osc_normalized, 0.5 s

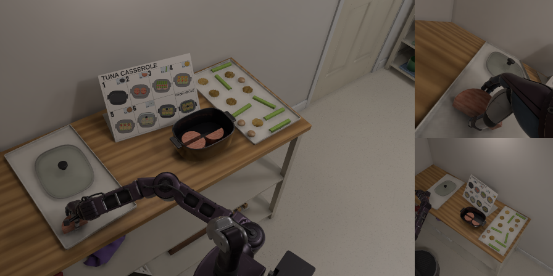R 654 76 29, 9 23 -97, 93 -36 0, 57, tips 13 4 105, 20 74 106, 5 72 106, -9 34 55, -18 33 50. Base. Camera -148 472 1398, 36 -56 -74, -80 -60 6

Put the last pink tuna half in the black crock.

[0.000, 0.000, 0.000, 0.000, 0.000, 0.000, -0.08, 0.000, 0.028, 0.000, 0.000, -0.035, 0.000, 0.000, -0.047, 0.000, 0.000, 0.000, 0.000, 0.000, 0.000, 0.000, 0.000, 0.000, 0.000]
